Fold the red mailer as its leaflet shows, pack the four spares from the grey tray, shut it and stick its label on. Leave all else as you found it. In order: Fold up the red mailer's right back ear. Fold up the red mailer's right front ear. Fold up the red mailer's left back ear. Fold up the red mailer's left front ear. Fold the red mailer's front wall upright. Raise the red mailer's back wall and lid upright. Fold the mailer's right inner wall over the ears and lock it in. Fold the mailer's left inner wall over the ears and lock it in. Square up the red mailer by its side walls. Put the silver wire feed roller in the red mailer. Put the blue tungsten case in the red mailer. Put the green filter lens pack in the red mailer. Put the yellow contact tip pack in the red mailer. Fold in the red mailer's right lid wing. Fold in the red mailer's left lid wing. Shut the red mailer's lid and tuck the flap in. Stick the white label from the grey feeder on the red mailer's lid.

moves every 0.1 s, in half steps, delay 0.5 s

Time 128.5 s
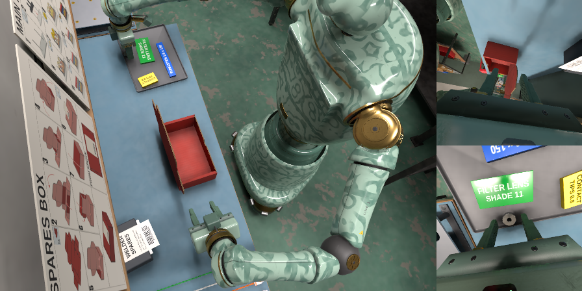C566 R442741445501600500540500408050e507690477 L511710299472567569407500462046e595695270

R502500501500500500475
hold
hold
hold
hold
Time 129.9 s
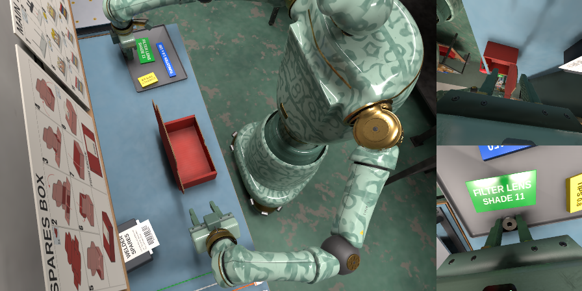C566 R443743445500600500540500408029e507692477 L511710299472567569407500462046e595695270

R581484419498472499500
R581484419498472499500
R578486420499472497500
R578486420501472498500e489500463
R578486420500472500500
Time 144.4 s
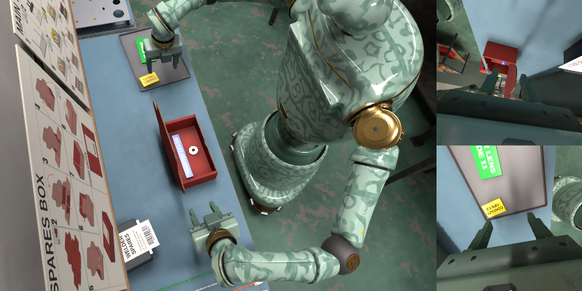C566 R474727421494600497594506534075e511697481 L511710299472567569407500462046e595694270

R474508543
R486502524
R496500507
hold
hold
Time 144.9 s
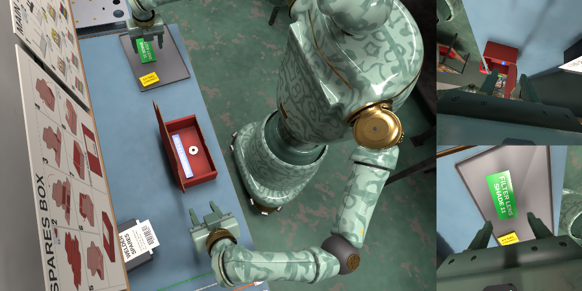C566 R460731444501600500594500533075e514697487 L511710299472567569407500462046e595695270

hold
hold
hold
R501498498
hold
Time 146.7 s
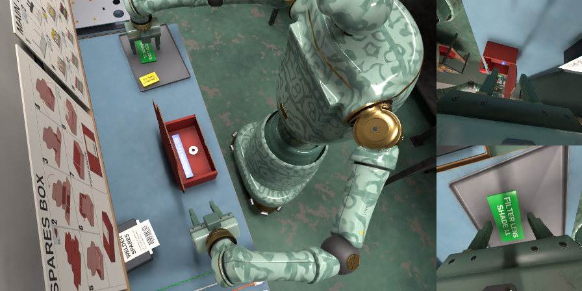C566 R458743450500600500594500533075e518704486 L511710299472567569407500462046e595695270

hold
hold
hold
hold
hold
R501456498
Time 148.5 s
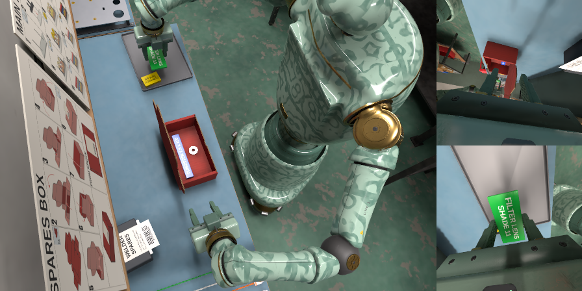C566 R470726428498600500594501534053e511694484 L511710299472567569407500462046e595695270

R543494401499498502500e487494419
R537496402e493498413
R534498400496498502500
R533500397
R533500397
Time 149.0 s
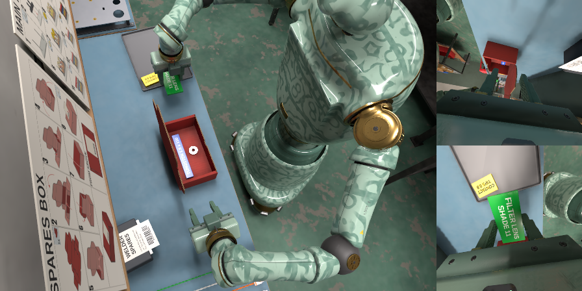C566 R485722403497600499594503535053e505691469 L511710299472567569407500462046e595694270

R532500399e521498401
R531504400499500502500e530504402
R526528414e537522416
R516554434e541540439
R505568465e537550467
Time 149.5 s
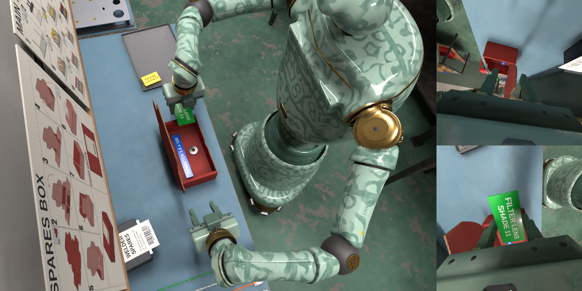C566 R494722376496600498593504536053e503689445 L511710299472567569407500462046e595695270

R498568489e528550490
R494558498
R496542499
R497522501
R499508502
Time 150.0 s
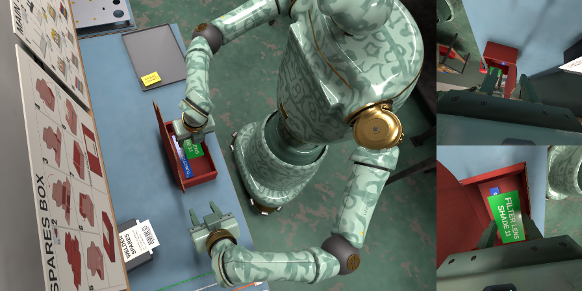C566 R501728352496600499593504536053e511693421 L511710299472567569407500462046e595695270

hold
hold
hold
hold
R502498501500500500509
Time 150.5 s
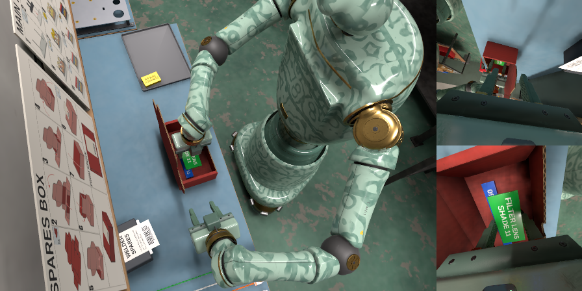C566 R500741350496600498593505536053e516701420 L511710299472567569407500462046e595695270

hold
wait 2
R501476503
R503434507
R499412523500498500500
R490420551501496498500
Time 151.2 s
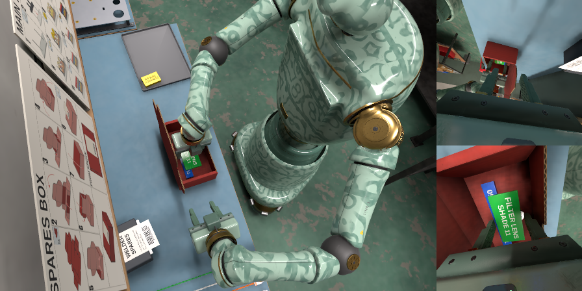C566 R500741350496600498593505536062e516701420 L511710299472567569407500462046e595695270

R480446576501494498500
R475474594501494498500
R471492604502492497504
R470500605502492497500
R471500604502492497503
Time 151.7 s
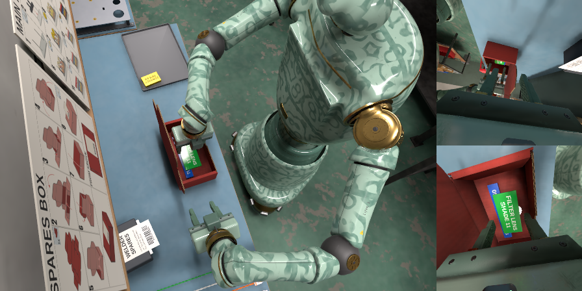C566 R500730352495600498593505537062e512695422 L511710299472567569407500462046e595694270

R471500604502494497500
R463504601502494497500
R451510597502492497500
R442516586502492497503e515518561
R433524578502492497500e518526541
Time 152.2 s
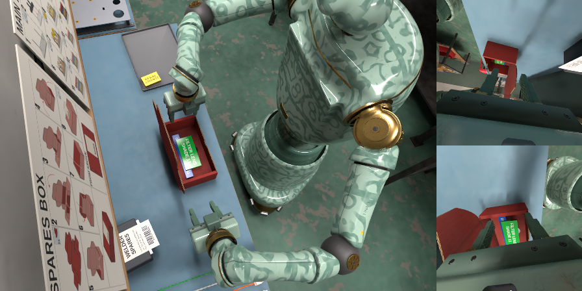C566 R494723376497600498590504543066e504690445 L511710299472567569407500462046e595695270

R430528568503494499500e514520529
R433526561503494499500e509508523
R442522550e505506513
R453518538500498500500
R470512523
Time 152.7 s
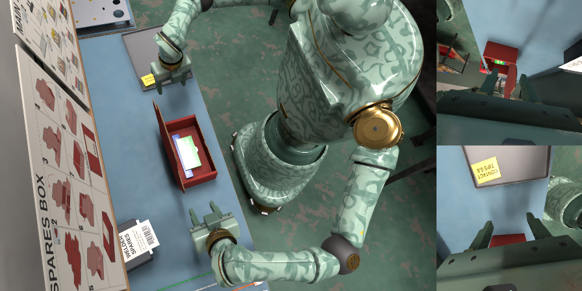C566 R482725402499600499587501549072e505692467 L511710299472567569407500462046e595695270

R488504511
hold
hold
hold
hold
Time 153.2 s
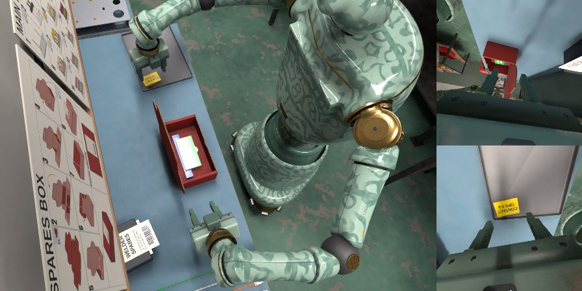C566 R466731417501600500585499553072e507696472 L511710299472567569407500462046e595694270

R516514508500500500504
R529530517
R527536518500502500500
R519532511
R511526505
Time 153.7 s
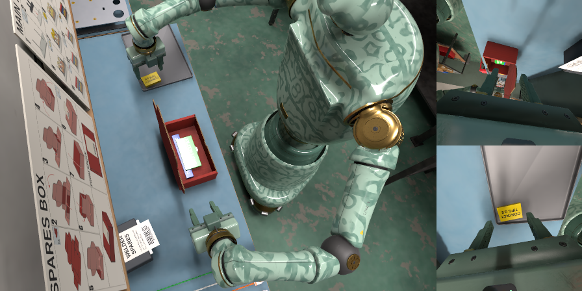C566 R464732418501600500585500553072e508696472 L511710299472567569407500462046e595694270

R506520502
R508510506
R514502507
R518502510
R517500511
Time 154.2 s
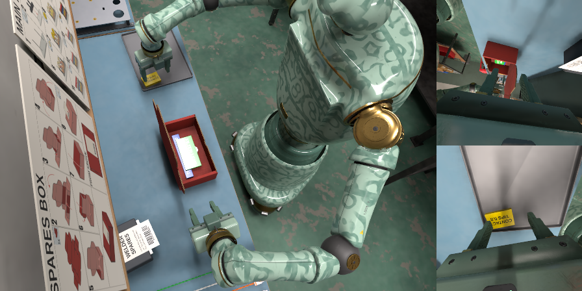C566 R469740421500600500585500552076e511700477 L511710299472567569407500462046e595694270

R512492508
R503484502
R482480490
R469484482
R477490484
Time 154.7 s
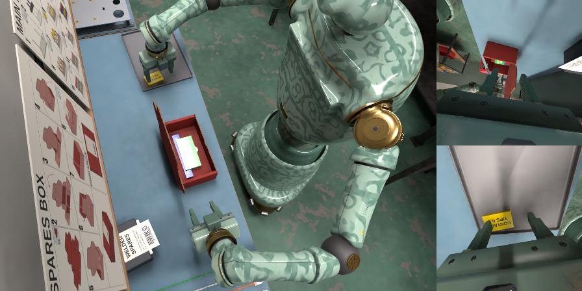C566 R472741423500600500585500552076e513702480 L511710299472567569407500462046e595694270

hold
hold
hold
hold
R500514500
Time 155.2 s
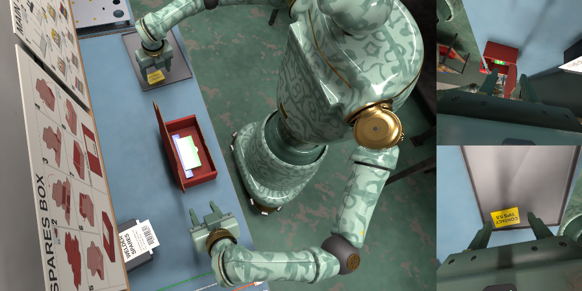C566 R469738421501600500585499552076e511700478 L511710299472567569407500462046e595694270

R502528501
R502530501500498500500e512526493
R502520501
R500510500
hold
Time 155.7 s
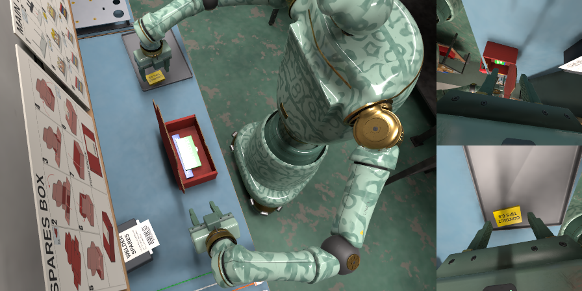C566 R468738421501600500585500552076e511699477 L511710299472567569407500462046e595694270

hold
R502498501500500500482
hold
hold
R500498500
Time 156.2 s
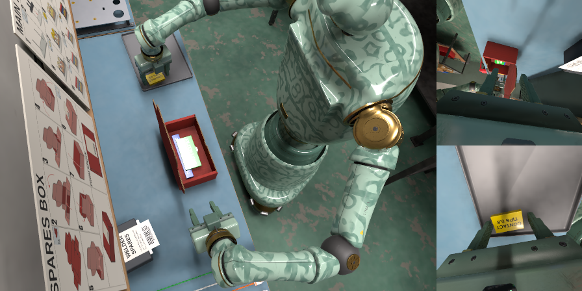C566 R468744421501600500585499553076e513704476 L511710299472567569407500462046e595695270

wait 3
R504452498
R508410491499502502500
R527410470501504503500
R550434444500508500500
R564454427500510500500
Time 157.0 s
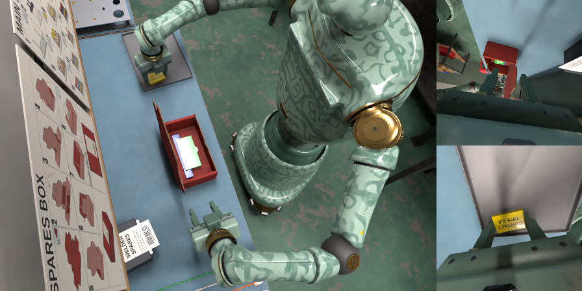C566 R468744421501600500585499553060e513704476 L511710299472567569407500462046e595695270

R568468420499508502500e480476458
R564476415499508502500e482484444
R561482409500510500500e482482430
R550490404500510500500e487486419
R541496400497508501500
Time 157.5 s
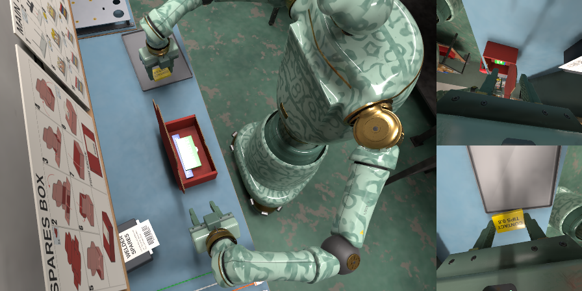C566 R476726412499600499587501549060e507692475 L511710299472567569407500462046e595694270

R537498395497508501500
R536500396499508502500
R536500396499506502500e514498401
R535502398498504503500e523504402
R532518403e533514409
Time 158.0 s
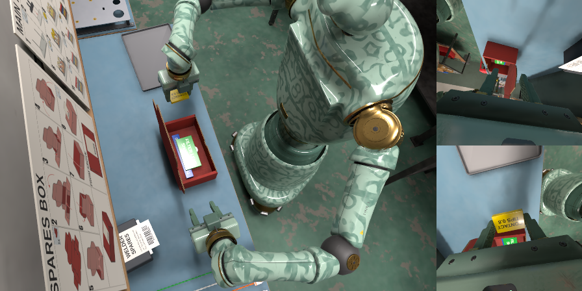C566 R491722388498600500591502542060e502687459 L511710299472567569407500462046e595694270

R524536417
R511558447
R498568477
R493558496
R494542501
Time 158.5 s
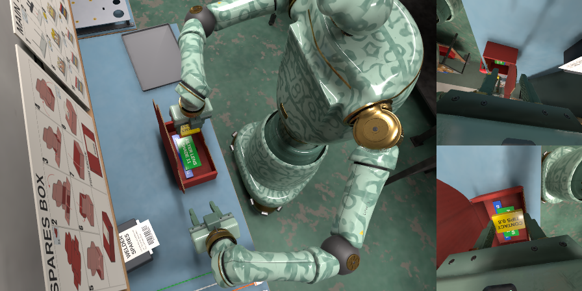C566 R500722360497600499593503536060e504685432 L511710299472567569407500462046e595695270

R499522502
hold
hold
hold
hold
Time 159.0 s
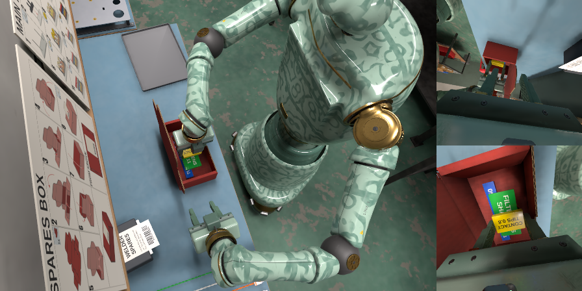C566 R502737350497600499593503536060e512693421 L511710299472567569407500462046e595694270

R500500500500500500509
hold
hold
hold
R502494501
R505470503
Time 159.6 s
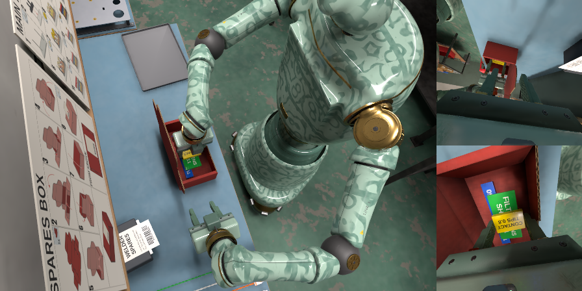C566 R501739350497600499593504536060e513695421 L511710299472567569407500462046e595694270

R507444504 L495498504
R508432506 L466498523
R506436509498500499492 L435500546
R491454535487500491500e478496548 L433500571
R475470563474498485492e476532593 L447500585
R467476577466498482500e482544613 L462498588497500501500
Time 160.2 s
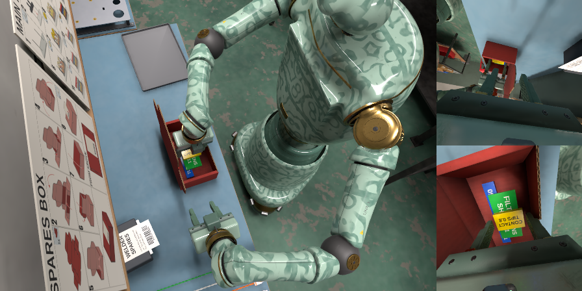C566 R502737350497600499593504536068e512694421 L511710299472567569407500462046e595694270

R465476577466500482492e491542610 L472496578
R462476571468500483500e502538598 L478496562
R458478566468500483493e510536586 L481498545502500501500
R454478561465502484500e515532575 L490498525
R451478554467504485493e518530563 L499500509500500500477
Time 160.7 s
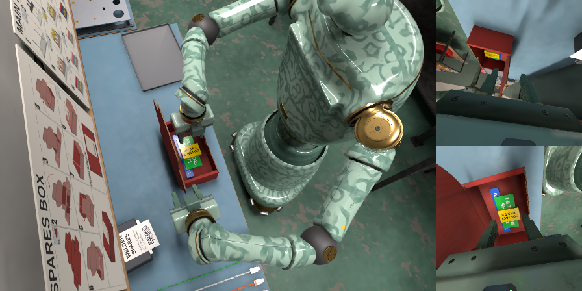C566 R500722357502599488593503537053e506690432 L497710312472567569407500463046e582697276

R451478551466504487500e519524551
R446478548466504487492e518520541 L501500498500500500469
R432478529466506487500e509512511
R420480501469510489493e498504477
R422488479480514494500
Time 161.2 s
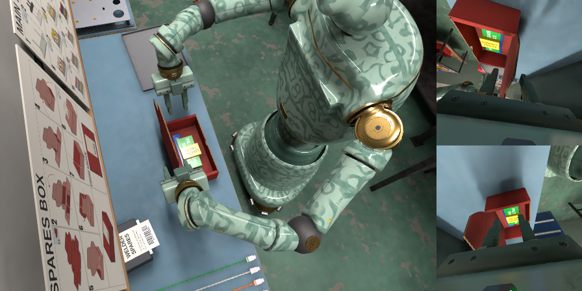C566 R489716376516589458593500536038e507700457 L492710327472567569407500463046e574699282

R436496466494516498500
R472498455500516500500
R507498450502512501500
R516500465
hold
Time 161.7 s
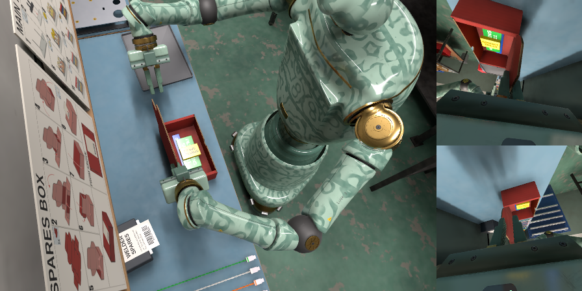C566 R472710385523569431595500531016e510704463 L492710327472567569407500463002e574698282

hold
hold
R522496496500498500522
R543496490500494500537
R548496479500488500500
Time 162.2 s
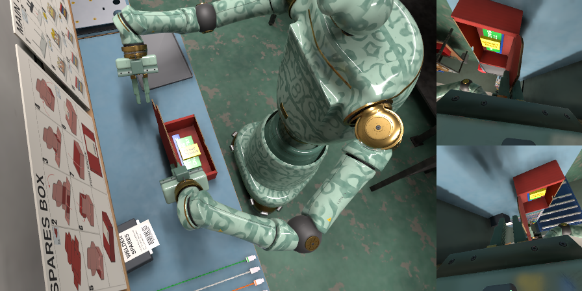C566 R465710376516567427598499521016e509704455 L492710327472567569407500463002e574698282

R543498469500484500503
R535498459500484500500
R530498455500486500497
R524498454498488499500
R519498457498492499472
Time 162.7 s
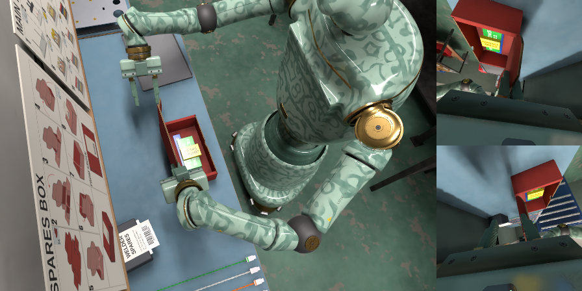C566 R470709375517567428597500522052e510705456 L492710327473567569407500464002e574698282

R511498469500496500500
R502498487
Re504504491
hold
hold
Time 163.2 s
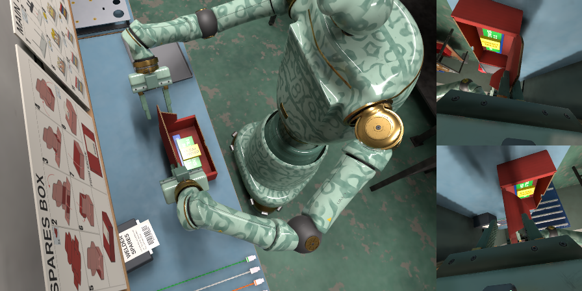C566 R478709364527567431594500535052e509704449 L492710327473567569407500463002e574698282

R501500498499500502476
hold
R500500500
hold
L499500502500500500528
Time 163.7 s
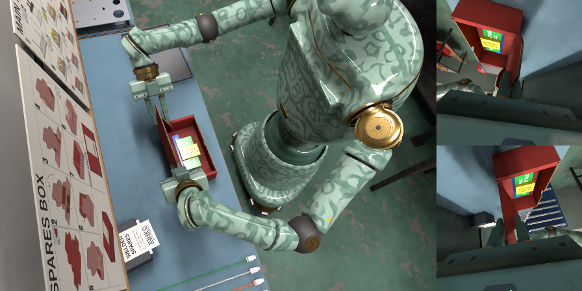C566 R479709360528567431593499537024e510704445 L492710327472567569407500463002e574698282

hold
L502498501
hold
L503498495
L511498469500498500500
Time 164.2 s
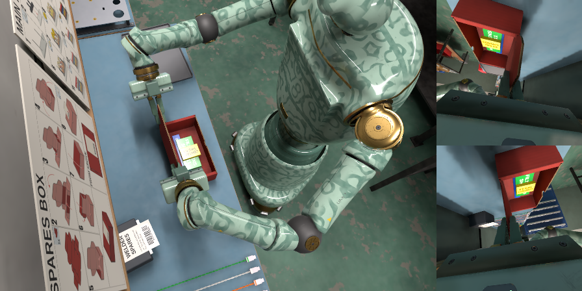C566 R479709360528567431593500538005e510704444 L492710327473567569407500464002e574698282

L521496440
L529494425500496500500
L531494422500492500492
L534496424500490500500
L529496428500490500493
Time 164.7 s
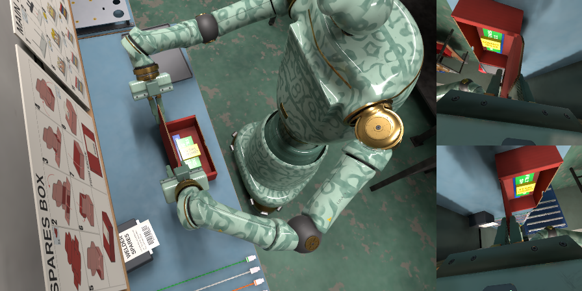C566 R479709360528567431593500538005e510704444 L492710327473567569407500464030e574698282

L492498447500488500500
L453498473500484500500
L449500514500486500500
L471500543500490500522
L500498550500496500500
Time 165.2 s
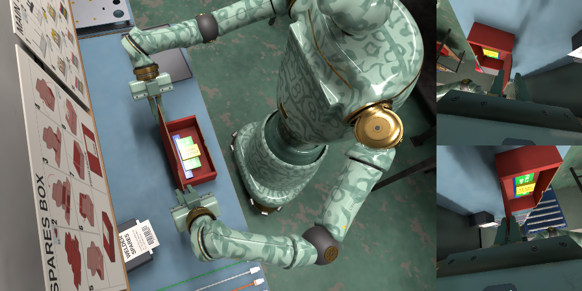C566 R479709360528567431593500538005e510704444 L499709308469567567409499458022e585696274

L520498545500504500525
L522498546500512500500
L510498553500516500503
L496498555500516500500
L488498554502514501497
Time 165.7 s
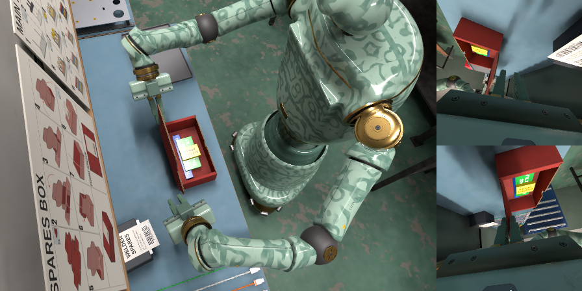C566 R479709360528567431593500537005e510704444 L492709305461567564414500448027e582695275

L484498552502512501500e465510527
L485498548500510500472
L487500530
L492500512
L496500502
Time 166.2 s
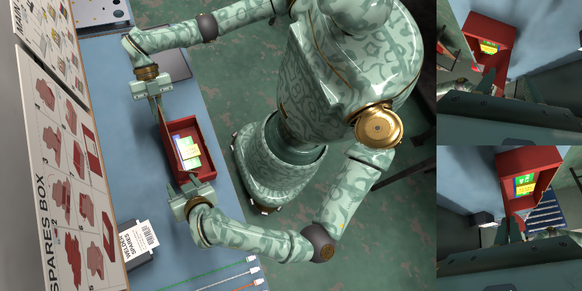C566 R479709360528567431593500538005e510704445 L495709317468568566410500457055e581697277

hold
hold
L500498500500500500476
hold
hold
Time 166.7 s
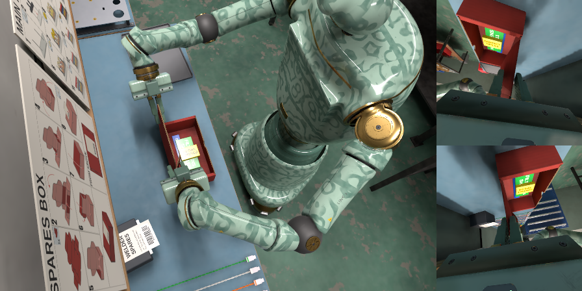C566 R479709360527567431593500537005e510704445 L492709327473567569407500463024e574698282

hold
hold
hold
R502500504501504498540
R500498514503506499540
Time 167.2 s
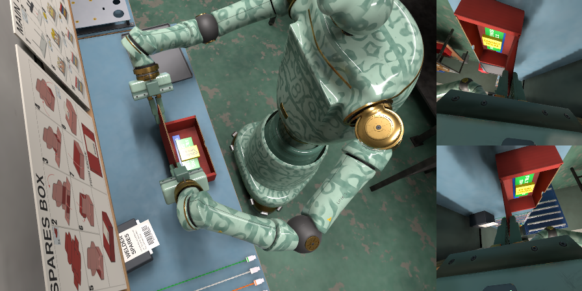C566 R479709360528567431593500538005e510704445 L492709327473567569407500464006e574698282

R488490543509504504540
R472480563517502507512
R456466547523500508500
R448458516525500510500
R451454486528500512500
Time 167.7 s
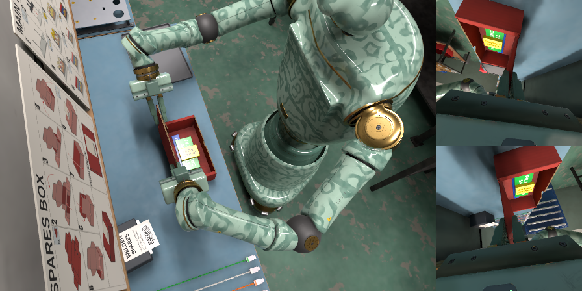C566 R479709361527567431593500536029e510704445 L492709326473567569407500464005e574698282

R461458469531500511500
R480462451528500512500
R500466440524500511500
R517468432518500510500
R530468426511500505500
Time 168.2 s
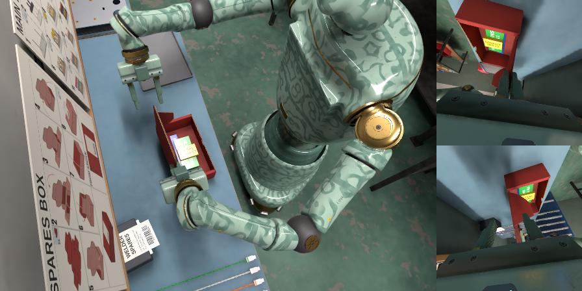C566 R469702370521580444594500535056e504692448 L491709327473567569407500463005e574698282

R543470415508502503500
R546476410505502503500
R545488441
R551496464502502501500
R554508476
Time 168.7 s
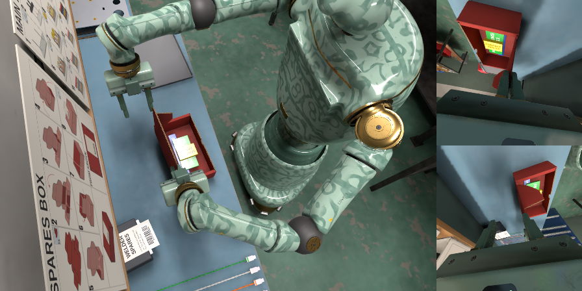C566 R466692358514592464593500536055e504670428 L492708324472568568407499463005e575697281

R556516475
R553526471
R549534470
R541544472
R531546475 L497502501501496498535
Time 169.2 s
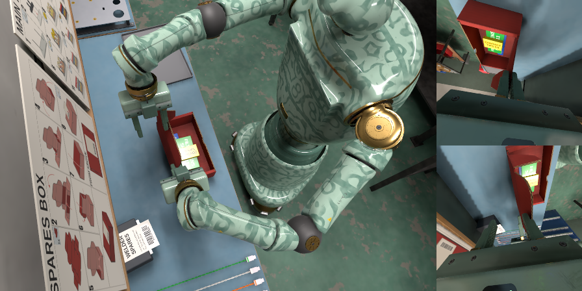C566 R478688342512594469593500536055e510663414 L492708327474567569406499465005e574698282

R518532483 L503506495501498498500
L512508486500502500500
R503504499497502501500 L526506457491502496500
L535504434481498492500
L530502445483486486500
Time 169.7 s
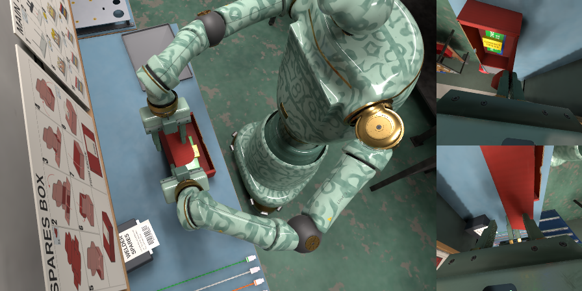C566 R489696336512594469593500536055e510671414 L492708327473567569407499464005e574698282

L521504476492474483500
L516506491496468481500
L516508491496468481500
L516506491495468482500
L516506491497470483503
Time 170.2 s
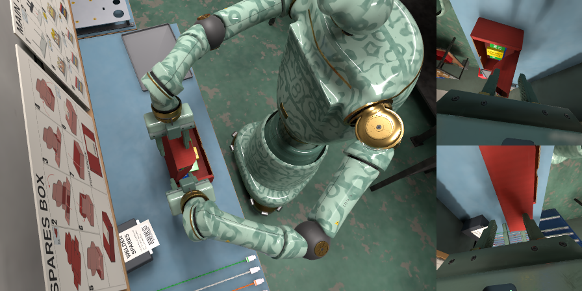C566 R490698335512594468594500535056e510674414 L497710317475574562407500463040e578695278

L516506491497470483500
L517506490496468481509
L516506491496468481500
L516508491498468482508
L517508492497468483500
